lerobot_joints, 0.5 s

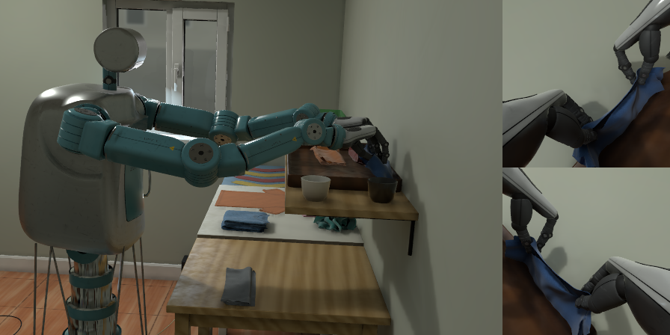R joints 81 8 -43 47 35 -30 11, 801 -83 413, 63 22 -74, 70 24 67, 0, tips 14 37 126, 18 50 125, 5 50 127. L joints 83 6 -46 44 36 -29 13, 802 66 412, 63 -23 -75, -70 25 -67, 0, tips 14 -35 125, 23 -47 125, 4 -47 126. Torso joints 326. Base. Camera 555 -1685 710, -5 98 -21, 100 6 4
{"right_j1.pos": 81.2, "right_j2.pos": 7.8, "right_j3.pos": -42.7, "right_j4.pos": 47.0, "right_j5.pos": 34.9, "right_j6.pos": -30.4, "right_j7.pos": 11.0, "right_grip.pos": 0, "right_thumb_x.pos": 14.0, "right_thumb_y.pos": 36.5, "right_thumb_z.pos": 125.6, "right_index_x.pos": 18.0, "right_index_y.pos": 49.6, "right_index_z.pos": 125.2, "right_middle_x.pos": 4.7, "right_middle_y.pos": 49.8, "right_middle_z.pos": 126.8, "left_j1.pos": 83.2, "left_j2.pos": 6.1, "left_j3.pos": -46.4, "left_j4.pos": 44.0, "left_j5.pos": 36.1, "left_j6.pos": -28.7, "left_j7.pos": 12.6, "left_grip.pos": 0, "left_thumb_x.pos": 14.2, "left_thumb_y.pos": -35.4, "left_thumb_z.pos": 125.1, "left_index_x.pos": 22.8, "left_index_y.pos": -47.5, "left_index_z.pos": 124.7, "left_middle_x.pos": 3.6, "left_middle_y.pos": -47.1, "left_middle_z.pos": 125.6, "t1.pos": 325.9, "forward.pos": 0.0, "left.pos": 0.0, "turn_left.pos": 0.0}

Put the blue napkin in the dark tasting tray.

{"right_j1.pos": 76.6, "right_j2.pos": 9.0, "right_j3.pos": -41.6, "right_j4.pos": 53.3, "right_j5.pos": 27.9, "right_j6.pos": -31.8, "right_j7.pos": 16.5, "right_grip.pos": 0, "right_thumb_x.pos": 17.1, "right_thumb_y.pos": 60.8, "right_thumb_z.pos": 116.4, "right_index_x.pos": 19.3, "right_index_y.pos": 35.1, "right_index_z.pos": 119.2, "right_middle_x.pos": 4.9, "right_middle_y.pos": 40.8, "right_middle_z.pos": 122.0, "left_j1.pos": 78.6, "left_j2.pos": 7.8, "left_j3.pos": -45.2, "left_j4.pos": 50.8, "left_j5.pos": 28.3, "left_j6.pos": -30.5, "left_j7.pos": 18.8, "left_grip.pos": 0, "left_thumb_x.pos": 17.2, "left_thumb_y.pos": -59.4, "left_thumb_z.pos": 116.5, "left_index_x.pos": 19.2, "left_index_y.pos": -35.0, "left_index_z.pos": 119.0, "left_middle_x.pos": 4.9, "left_middle_y.pos": -40.3, "left_middle_z.pos": 121.5, "t1.pos": 326.0, "forward.pos": -0.2, "left.pos": 0.0, "turn_left.pos": 0.0}
